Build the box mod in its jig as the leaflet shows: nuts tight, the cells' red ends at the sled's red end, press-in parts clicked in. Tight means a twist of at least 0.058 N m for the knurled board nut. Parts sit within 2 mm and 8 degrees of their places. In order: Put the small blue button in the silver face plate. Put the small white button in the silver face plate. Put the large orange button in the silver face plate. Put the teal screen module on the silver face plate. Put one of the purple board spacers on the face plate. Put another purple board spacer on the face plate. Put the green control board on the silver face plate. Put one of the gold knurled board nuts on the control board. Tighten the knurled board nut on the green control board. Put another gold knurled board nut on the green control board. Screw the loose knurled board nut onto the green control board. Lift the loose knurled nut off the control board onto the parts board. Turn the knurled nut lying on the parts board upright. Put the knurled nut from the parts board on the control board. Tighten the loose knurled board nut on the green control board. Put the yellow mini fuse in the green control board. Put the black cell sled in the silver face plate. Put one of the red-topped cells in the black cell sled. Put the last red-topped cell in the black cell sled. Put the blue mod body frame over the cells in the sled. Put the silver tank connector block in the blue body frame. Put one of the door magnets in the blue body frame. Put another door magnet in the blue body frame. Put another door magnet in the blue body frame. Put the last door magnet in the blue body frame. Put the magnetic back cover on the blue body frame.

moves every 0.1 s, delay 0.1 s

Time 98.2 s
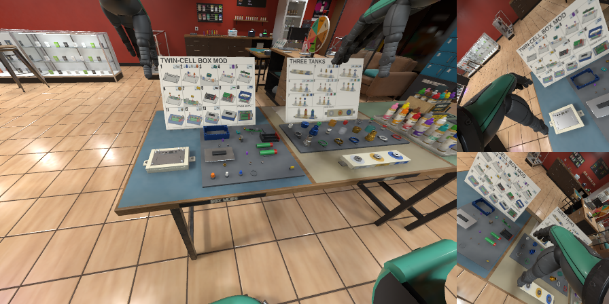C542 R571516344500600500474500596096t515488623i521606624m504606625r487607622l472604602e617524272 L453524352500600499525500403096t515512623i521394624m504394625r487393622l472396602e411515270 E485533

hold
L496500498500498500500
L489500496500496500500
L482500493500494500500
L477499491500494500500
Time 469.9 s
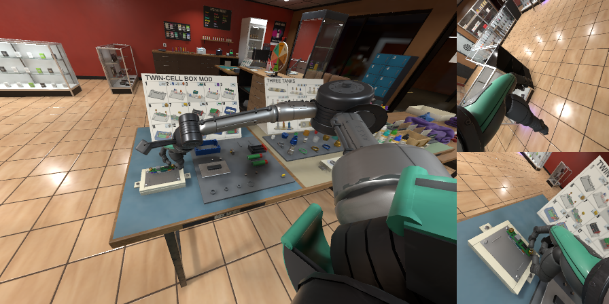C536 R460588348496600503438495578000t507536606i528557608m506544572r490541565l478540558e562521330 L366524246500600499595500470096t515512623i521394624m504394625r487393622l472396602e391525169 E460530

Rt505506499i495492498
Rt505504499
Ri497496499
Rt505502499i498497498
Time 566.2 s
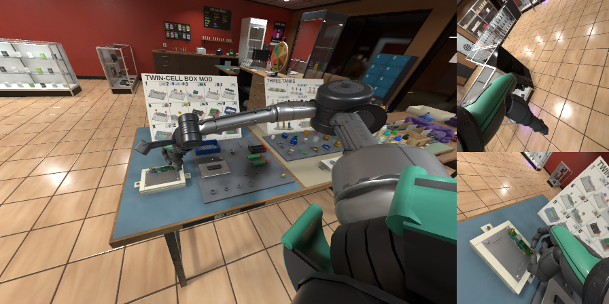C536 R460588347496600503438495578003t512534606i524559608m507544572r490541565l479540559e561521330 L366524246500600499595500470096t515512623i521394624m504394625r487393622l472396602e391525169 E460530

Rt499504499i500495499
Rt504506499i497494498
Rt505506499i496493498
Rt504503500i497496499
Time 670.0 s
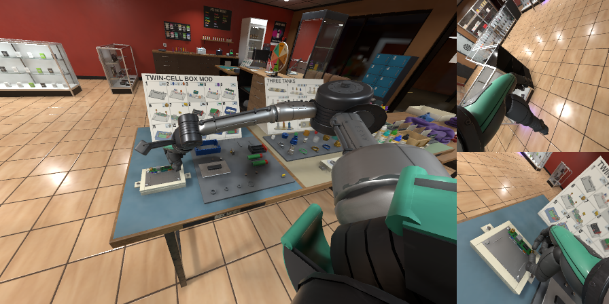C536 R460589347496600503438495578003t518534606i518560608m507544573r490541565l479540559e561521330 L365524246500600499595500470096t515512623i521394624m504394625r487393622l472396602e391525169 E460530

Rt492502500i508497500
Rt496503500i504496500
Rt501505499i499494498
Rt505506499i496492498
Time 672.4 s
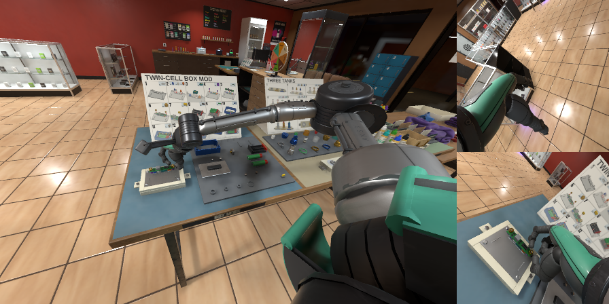C536 R460589347496600503438495578000t509537605i527556607m507544573r490541565l479540559e561521330 L365524246500600499595500470096t515512623i521394624m504394625r487393622l472396602e391525169 E460530

Rt504504499
Rt504502499i498497498
Rt505502499i498497498
Ri497497498
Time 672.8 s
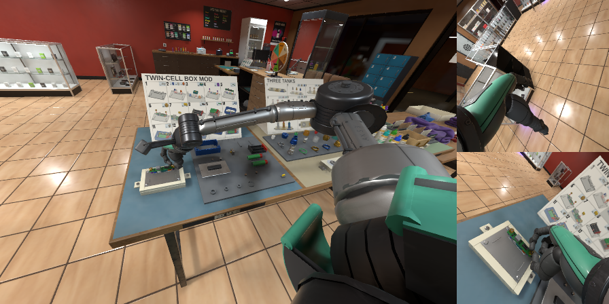C536 R460589347496600504438494578000t511539606i524554608m507544573r490541565l479540559e561521330 L366524246500600499595500470096t515512623i521394624m504394625r487393622l472396602e391525169 E460530

Rt506502499i497497498
Rt506502498i497497498
Rt507502498
Rt507503498i499496498
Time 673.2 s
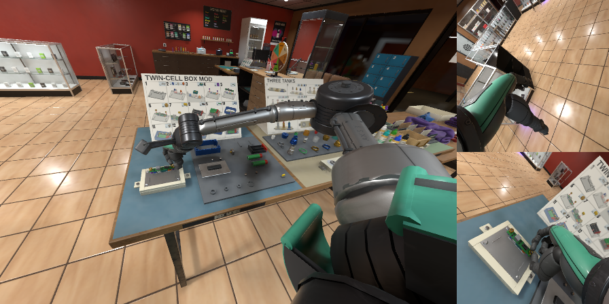C536 R460588347496600504438494578000t512538606i521555608m507544573r490541565l479540559e561521330 L366524246500600499595500470096t515512623i521394624m504394625r487393622l472396602e391525169 E460530

hold
Rt503503498i500497498
Rt502500499i499501499
Rt502497499i499505499
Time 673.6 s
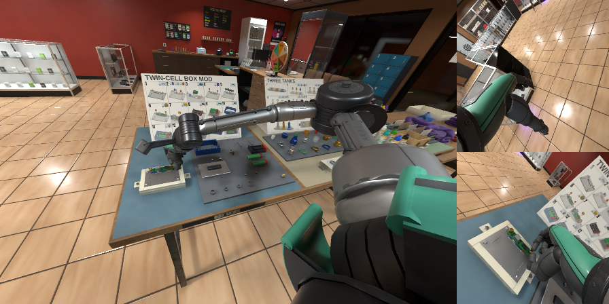C536 R460590350496600504438494579000t517536606i519555608m507544573r490541565l479540559e561523332 L365526249500600499595500470096t515512623i521394624m504394625r487393622l472396602e390527172 E460530

Ri499505500
hold
Ri500501500
Rt499499500i501500500
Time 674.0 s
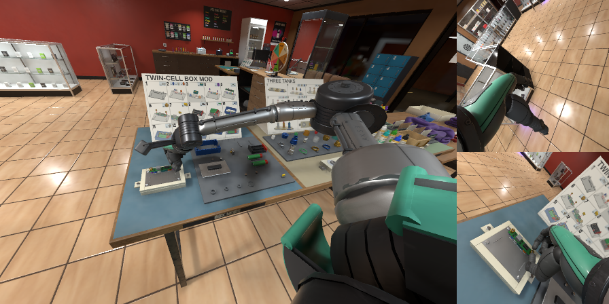C536 R460589347496600503438495578004t518534605i518560607m507544573r490541565l479540559e561521330 L366524246500600499595500470096t515512623i521394624m504394625r487393622l472396602e391525169 E460530

Rt499500500i500500501
Ri500501500
Rt500499501i499501500m499499501r500500501l500499501
hold
Rt500503501i500496500r500500501
Rt500504501i501495500m500500501
Ri501495500
Rt500502500i501495500
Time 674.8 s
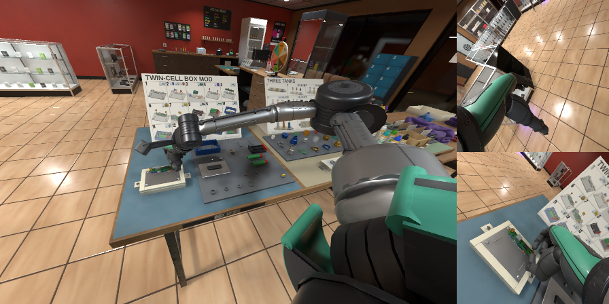C536 R460589347496600503438495578000t518536606i519558608m506543574r490540566l478539560e561521330 L366524246500600499595500470096t515512623i521394624m504394625r487393622l472396602e391525169 E460530

Rt500498499i500499499
Rt500501498i500497498m500500497r500500498l501500498
Ri500498498r500500497
Rt500503499i500497499m500500497l501500497
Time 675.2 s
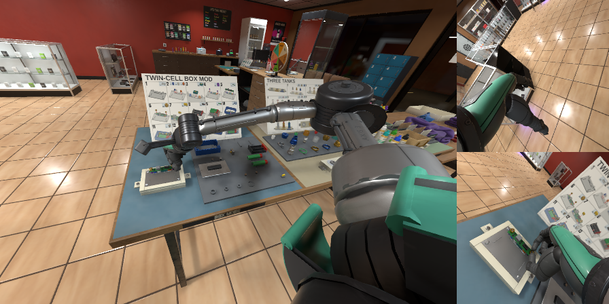C536 R460589347496600503438495578000t518535606i519556607m506544573r490540565l479539559e561521330 L365524246500600499595500470096t515512623i521394624m504394625r487393622l472396602e391525169 E460530

Rm500500497r500500497
Rm500500497r500500497l500500498
Ri501497498m500500497l500500498
Rm500500497r500501497l500500498
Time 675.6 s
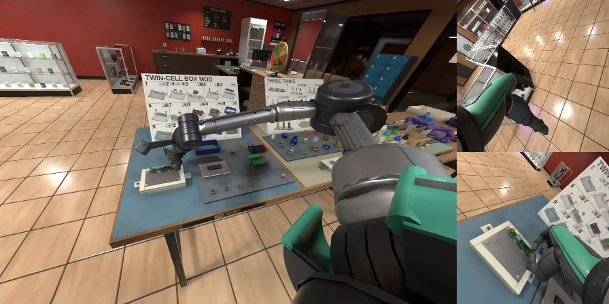C536 R460588347496600504438494578000t517536606i519556608m506544570r490540562l479539556e561521330 L366524246500600499595500470096t515512623i521394624m504394625r487393622l472396602e391525169 E460530

Rt501503499m500500497l500501498
hold
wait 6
Ri500498499m500500501r500500501l500500501
Rt500499500i500503500m500500502r500500502l500500502
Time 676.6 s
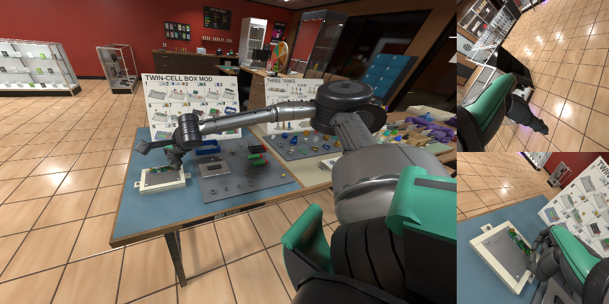C536 R460588347496600503438495578000t518536606i519556607m506544566r490541559l478540554e561521330 L366524246500600499595500470096t515512623i521394624m504394625r487393622l472396602e391525169 E460530

Rt500497500i501505500m500500503r500500503
Rt497498500i503504500m500500503l500499502
Rt494499500i506501500m500500503r500499502
Rt492501500i508497500r500499502l501500502
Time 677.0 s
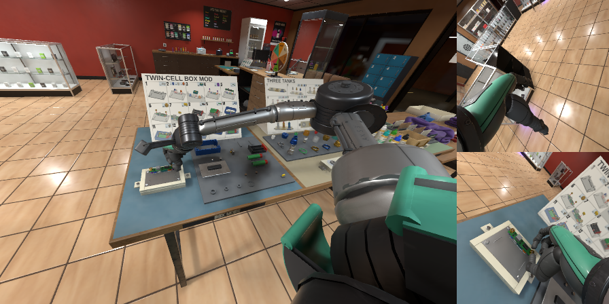C536 R460589347496600503438495578003t516534606i521560607m506544569r490541562l478540556e561521330 L365524246500600499595500470096t515512623i521394624m504394625r487393622l472396602e391525169 E460530

Rt493502500m500500502
Rt497503500i502496500
Rt501505499i497493498r500500501l500500501
Rt505506499i495491498m500500501
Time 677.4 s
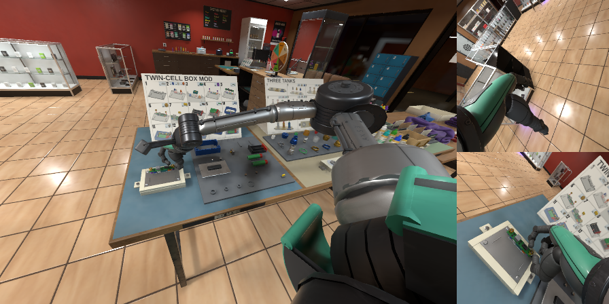C536 R460588347495600504438494578000t509537605i528558608m506544571r490540564l479540558e561521330 L365524246500600499595500470096t515512623i521394624m504394625r487393622l472396602e391525169 E460530

Rt505505499i495492497r500500501
Ri495493497l500500501
Rt504502499
Rt505501499i497497498m500500501r500500501
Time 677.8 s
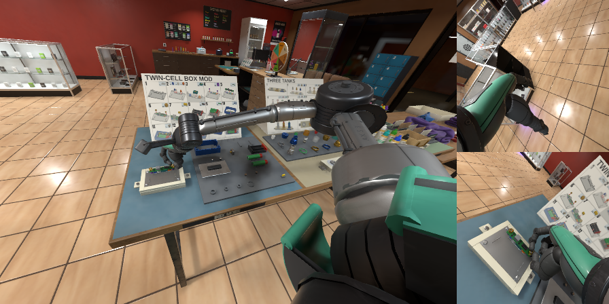C536 R460588347495600504438494578000t511540605i524554608m506544572r490540564l478540559e561521330 L366524246500600499595500470096t515512623i521394624m504394625r487393622l472396602e391525169 E460530

Rt506500499i497497498
Rt507501499i497497498
Ri497497498
Rt508502499
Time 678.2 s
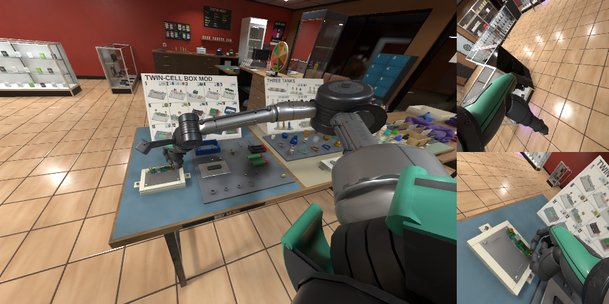C536 R460588348496600504438494578000t513539605i521554608m506543573r490540565l478540559e561521330 L366524246500600499595500470096t515512623i521394624m504394625r487393622l472396602e391525169 E460530

hold
Rt506497500i499502500
Rt506496500i499505500
Rt506495500i499506500
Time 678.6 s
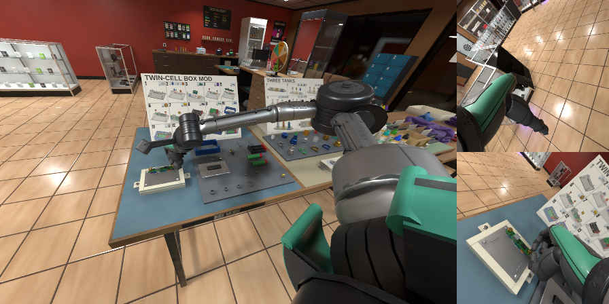C536 R460590349495600503438495578000t518536605i519556607m506544573r490540565l478540559e561523332 L365526249500600499595500470096t515512623i521394624m504394625r487393622l472396602e390527172 E460530

R498499498t501497500i500504500
Rt495499500i504501500
Rt490501500i508498500
Rt489502500i508497500
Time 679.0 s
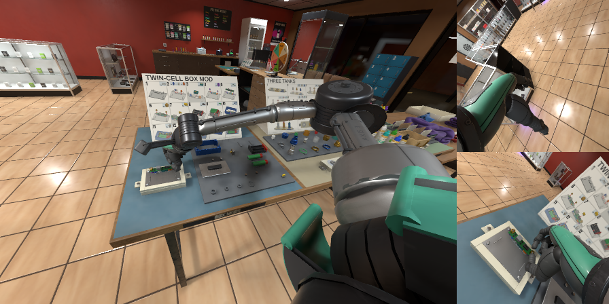C536 R460588347496600503438495578003t517534605i521560607m506544573r490540565l478540559e561521330 L366524246500600499595500470096t515512623i521394624m504394625r487393622l472396602e391525170 E460530

Rt494503501i505496500
Rt500504500i500495499
Rt504506499i497493498
Rt505506498i496494498
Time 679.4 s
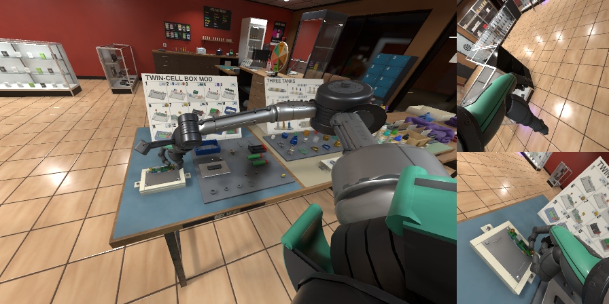C536 R460588347496600504438495578000t510537606i527555607m506544573r490540565l478540559e561521330 L365524246500600499595500470096t515512623i521394624m504394625r487393622l472396602e391525169 E460530

Rt504503499
Rt504503499
Rt505503498i497497498
Rt505503498i496497498
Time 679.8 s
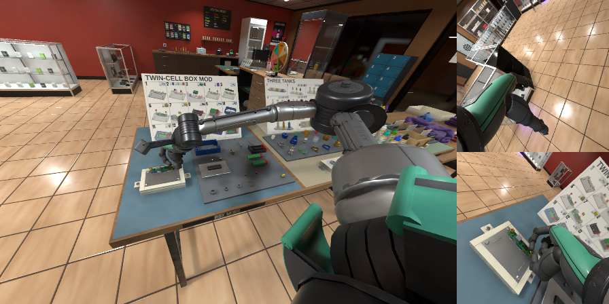C536 R460588347496600504438494578000t512537606i525554608m506544573r490540565l478540559e561521330 L365524246500600499595500470096t515512623i521394624m504394625r487393622l472396602e391525169 E460530

Rt506503498i496497498
Ri496497498
Rt505504498
Rt505505498
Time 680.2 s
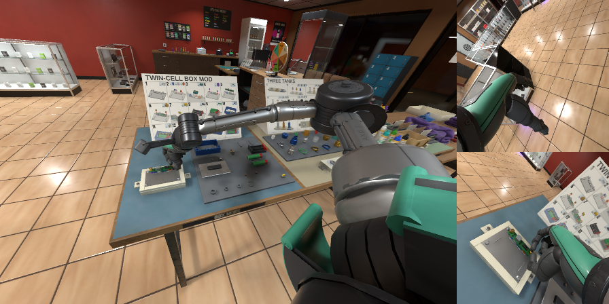C536 R460588347495600504438494578000t516536606i520556608m506544573r490540565l478540559e561521330 L366524246500600499595500470096t515512623i521394624m504394625r487393622l472396602e391525169 E460530

hold
Rt502499500i499502500
Rt502497499i499505499
Rt501497499
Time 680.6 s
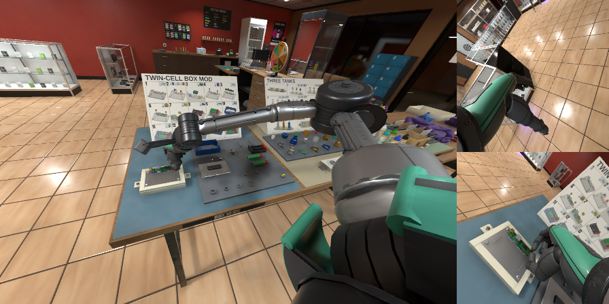C536 R460588347496600503438495578000t519536606i519556608m506544573r490540565l478540559e561521330 L365524246500600499595500470096t515512623i521394624m504394625r487393622l472396602e391525169 E460530

Rt497498500i503503500
Rt492500500i507500500
Rt489501500i509497500
Rt492502500i506496500
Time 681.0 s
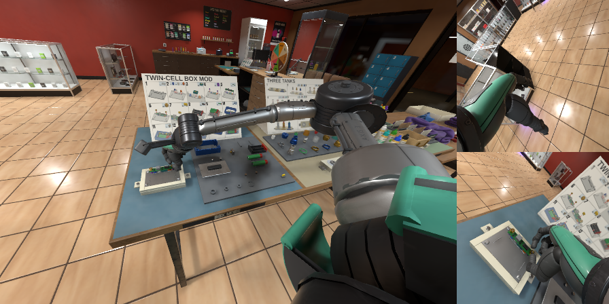C536 R460588347496600503438495578003t513534605i525559607m506544573r490540565l478540559e561521330 L366524246500600499595500470096t515512623i521394624m504394625r487393622l472396602e391525169 E460530

Rt497504500i501495500
Rt502506500i497494499
Rt505507499i496493498
Rt505504499
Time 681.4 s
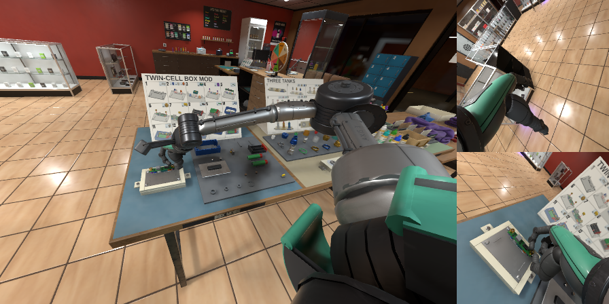C536 R460588347496600503438495578000t510538606i526554607m506544573r490540565l478540559e561521330 L366524246500600499595500470096t515512623i521394624m504394625r487393622l472396602e391525169 E460530

hold
Rt505503498i497497498
Rt505503498i496497498
Rt506503498i496497498
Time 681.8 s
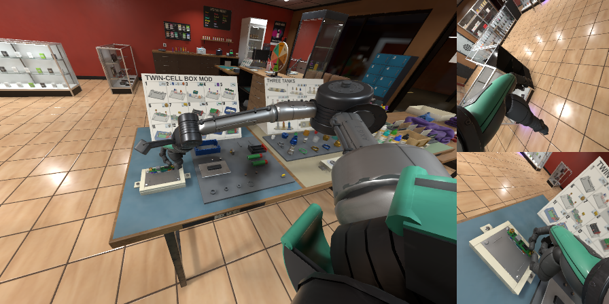C536 R460588347495600503438494578000t512537606i525554608m506544573r490540565l478540559e561521330 L365524246500600499595500470096t515512623i521394624m504394625r487393622l472396602e391525169 E460530

Rt506503498i496497498
hold
Rt506504498
Ri499496498
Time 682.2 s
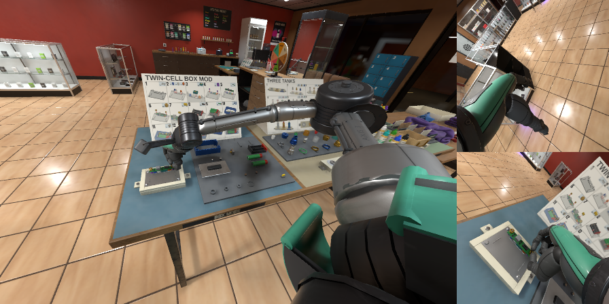C536 R460588347495600503438494578000t516536606i520556608m506544573r490540565l478540559e561521330 L366524246500600499595500470096t515512623i521394624m504394625r487393622l472396602e391525169 E460530

Rt503499500i499501500
Rt503498499i499504499
Rt502497499i499505499
Rt499498500i501504500
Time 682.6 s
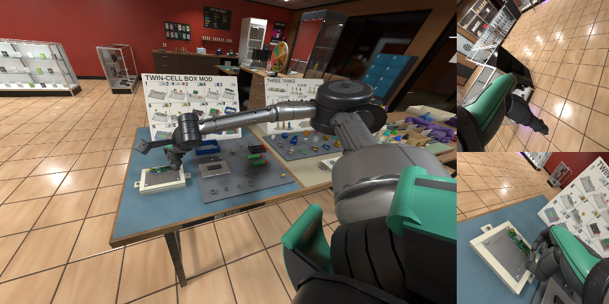C536 R460588347496600503438495578001t520535605i519558607m506544573r490540565l478540559e561521330 L365524246500600499595500470096t515512623i521394624m504394625r487393622l472396602e391525169 E460530

Rt494499500i505501500
Rt490501500i509498500
Rt490502500i508496500
Rt495503500i504495500
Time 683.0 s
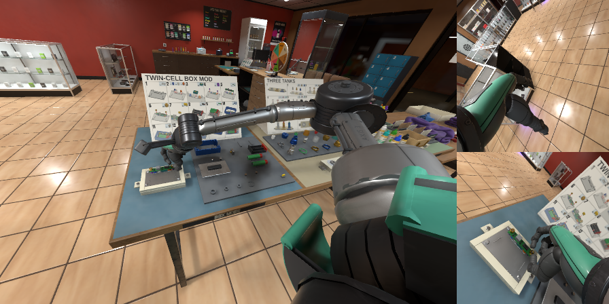C536 R460588347496600503438495578002t512534605i525559607m506544573r490540565l478540559e561521330 L366524246500600499595500470096t515512623i521394624m504394625r487393622l472396602e391525169 E460530

Rt501505500i499494499
Rt504506499i496494498
Rt505505499i496495498
hold
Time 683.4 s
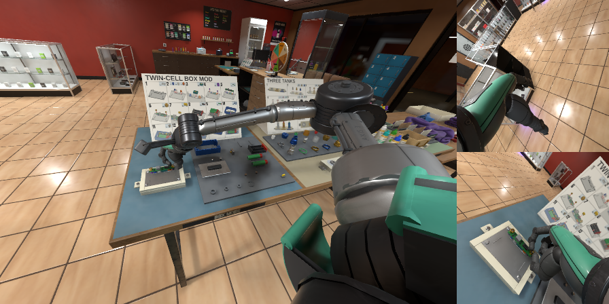C536 R460588347496600504438494578000t511538606i526554607m506544573r490540565l478540559e561521330 L366524246500600499595500470096t515512623i521394624m504394625r487393622l472396602e391525169 E460530

Rt504503499
Rt505503498i497496498
Rt505503498i496497498
Rt506503498
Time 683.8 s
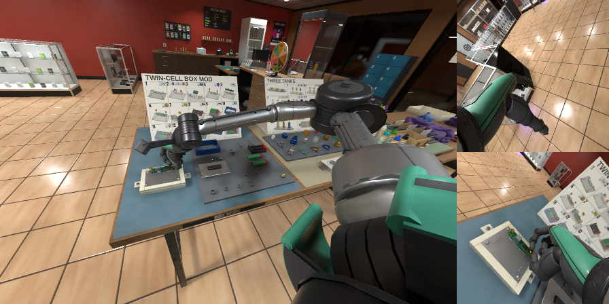C536 R460588347496600504438494578000t513537606i524555608m506544573r490540565l478540559e561521330 L365524246500600499595500470096t515512623i521394624m504394625r487393622l472396602e391525169 E460530

Rt506504498i497496498
hold
Rt504505498i499496498
Rt503500499i499500499
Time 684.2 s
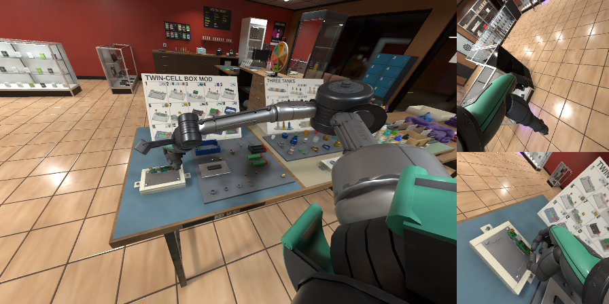C536 R460588347495600503438494578000t517536606i520556608m506544573r490540565l478540559e561521330 L366524246500600499595500470096t515512623i521394624m504394625r487393622l472396602e391525169 E460530

Rt503498499i499502499
Rt502497499i499505499
Rt500497500
Rt495499500i503502500
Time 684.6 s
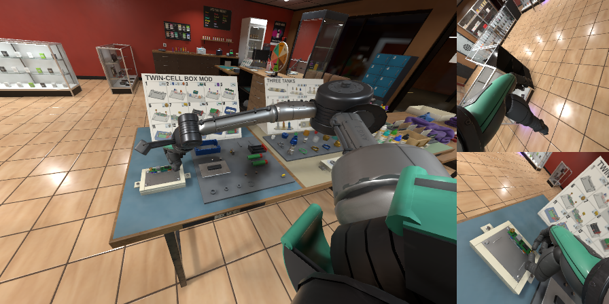C536 R460588347496600503438495578003t520534605i518560607m506544573r490540565l478540559e561521330 L365524246500600499595500470096t515512623i521394624m504394625r487393622l472396602e391525169 E460530

Rt491500500i507499500
Rt490502500i509497500
Rt493502500i506496500
Rt498504500i501495500
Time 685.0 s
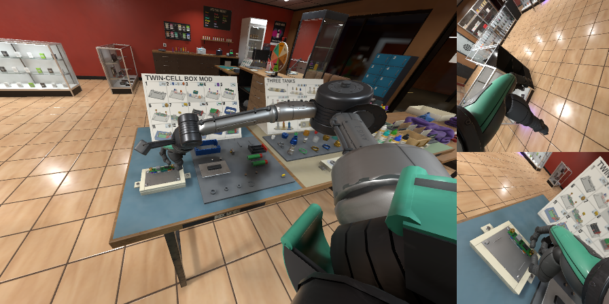C536 R460588347496600503438495578002t510534605i527558607m506544573r490540565l478540559e561521330 L366524246500600499595500470096t515512623i521394624m504394625r487393622l472396602e391525169 E460530

Rt503506499i497493499
Rt505507499i496493498
Rt505504500
Rt504503499i497497498
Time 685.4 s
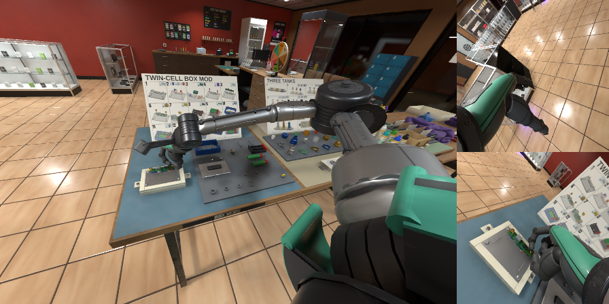C536 R460588347496600504438494578000t511538606i526553607m506544573r490540565l478540559e561521330 L366524246500600499595500470096t515512623i521394624m504394625r487393622l472396602e391525169 E460530

Rt505503499i496497498
Rt505503498
Rt505503498i496497497
Rt506503497
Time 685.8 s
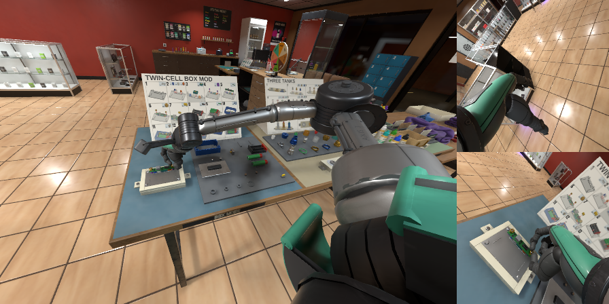C536 R460588347496600504438494578000t513537606i523555608m506544573r490540565l478540559e561521330 L366524246500600499595500470096t515512623i521394624m504394625r487393622l472396602e391525169 E460530

Rt506504497i497496497
Rt506504498
Ri499496498
Rt502499500i499501500
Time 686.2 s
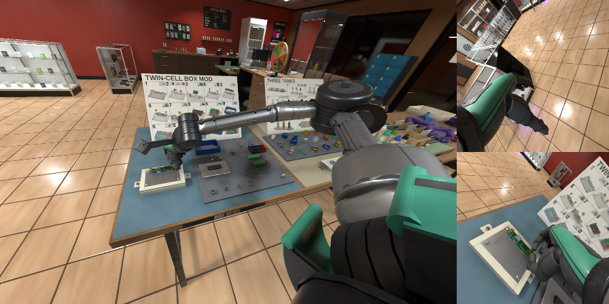C536 R460588347496600503438494578000t518536606i519556607m506544573r490540565l478540559e561521330 L366524246500600499595500470096t515512623i521394624m504394625r487393622l472396602e391525169 E460530

Rt502498499i499504500
Rt501497500i499505500
Rt498498500i502504500
Rt493499500i506500500
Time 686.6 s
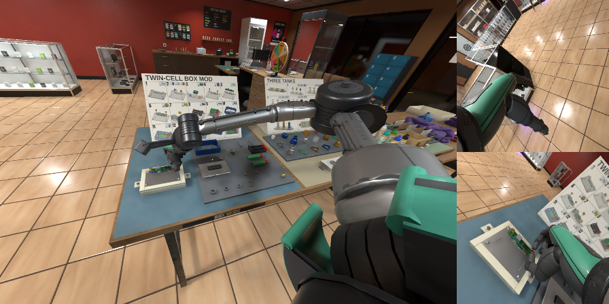C536 R460588347496600503438495578004t519534606i519560607m506544573r490540565l478540559e561521330 L365524246500600499595500470096t515512623i521394624m504394625r487393622l472396602e391525169 E460530

Rt490501500i509497500
Rt491502500
Rt496503500i503496500
Rt501505499i498494499
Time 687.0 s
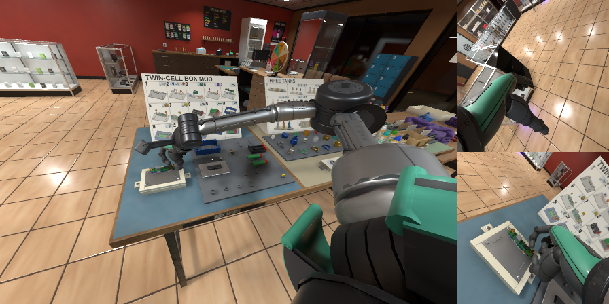C536 R460588347496600503438495578000t509535606i527557607m506544573r490540565l478540559e561521330 L365524246500600499595500470096t515512623i521394624m504394625r487393622l472396602e391525169 E460530

Rt504507499i496493498
Rt505505499
hold
Rt505503499i497497498
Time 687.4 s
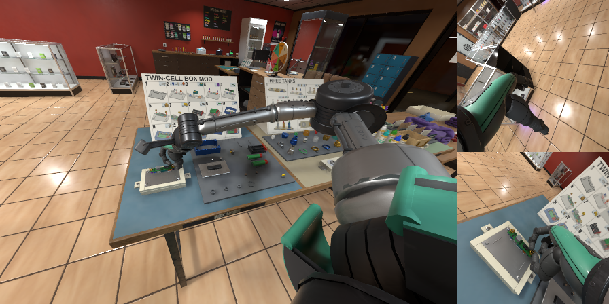C536 R460588347496600504438494578000t511538606i525554608m506544573r490540565l478540559e561521330 L366524246500600499595500470096t515512623i521394624m504394625r487393622l472396602e391525169 E460530

Rt505503498
Rt505503498i496497497
Rt506503498
Rt506504498i497496498
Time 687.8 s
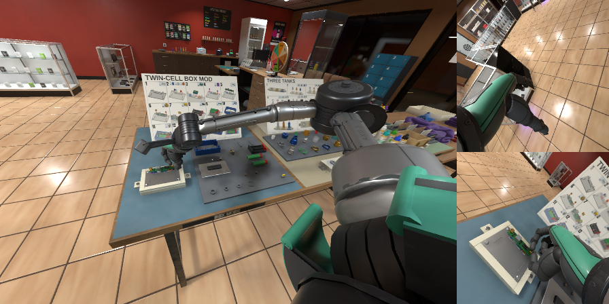C536 R460588347496600503438494578000t514537606i522555608m506544573r490540565l478540559e561521330 L365524246500600499595500470096t515512623i521394624m504394625r487393622l472396602e391525169 E460530

Ri498496498
Rt505504498
Rt503499500i499500500
Rt503498500i499503500
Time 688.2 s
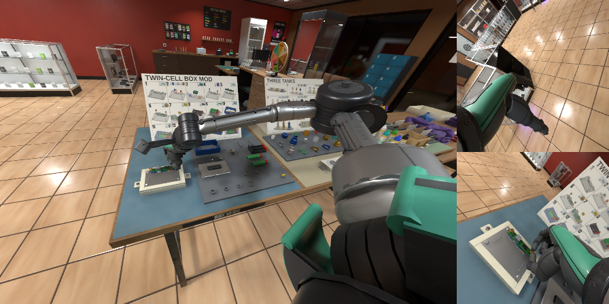C536 R460588347495600504438494578000t517536606i519556608m506544573r490540565l478540559e561521330 L365524246500600499595500470096t515512623i521394624m504394625r487393622l472396602e391525169 E460530

Rt503497500i499505500
Rt499497500i500504500
Rt494499500i504502500
Rt490501500i508498500
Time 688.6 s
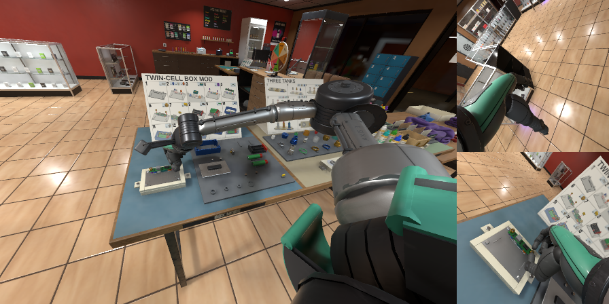C536 R460588347496600503438495578004t519533606i519560608m506544573r490540565l478540559e561521330 L366524246500600499595500470096t515512623i521394624m504394625r487393622l472396602e391525169 E460530

Rt490502500i508497500
Rt495503500i505496500
Rt500504499i500494498
Rt504506499i496492498
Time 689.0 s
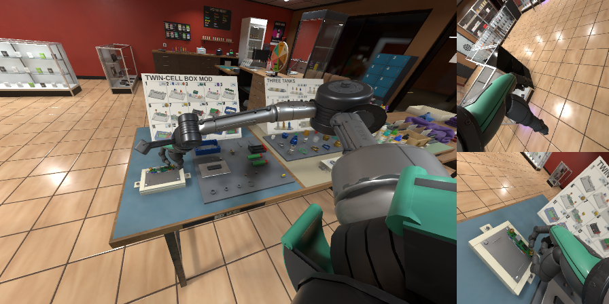C536 R460588347496600504438494578000t509536606i528558608m506544573r490540565l478540559e561521330 L365524246500600499595500470096t515512623i521394624m504394625r487393622l472396602e391525169 E460530

Rt505506499i495491497
Rt504504499i495493497
R501500497t504503499
Rt505502499i497497498
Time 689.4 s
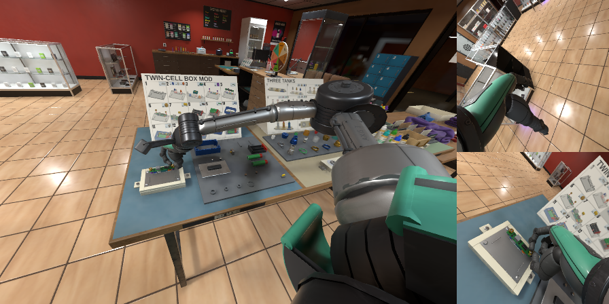C536 R460588347496600504438494578000t511540606i525554608m506544573r490540565l478540559e561521330 L366524246500600499595500470096t515512623i521394624m504394625r487393622l472396602e391525169 E460530

Ri497497497
Rt507501498i497497497
Rt507502498i497497497
Rt507502498i497496498
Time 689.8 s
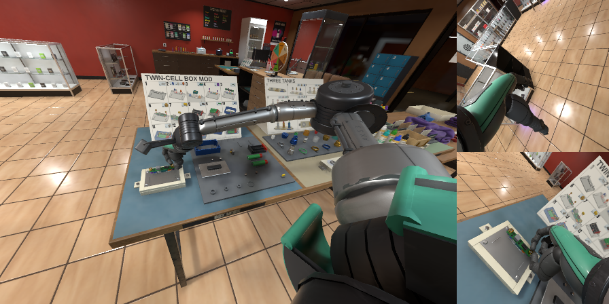C536 R460588347496600504438495578000t513538606i522555608m506544573r490540565l478540559e561521330 L366524246500600499595500470096t515512623i521394624m504394625r487393622l472396602e391525169 E460530

Rt506504498
Rt505504498
Rt503498500i500502500
Rt503497500i499505500
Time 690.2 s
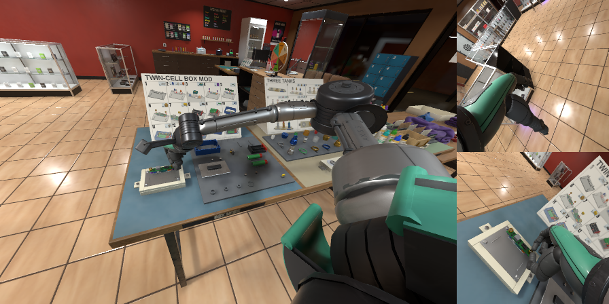C536 R460590350496600504438494579000t517537606i519556608m506544573r490540565l478540559e561523332 L365526249500600499595500470096t515512623i521394624m504394625r487393622l472396602e390527172 E460530

hold
R499499499t497498500i503503500
Rt492500500i507500500
Rt489501500i509497500
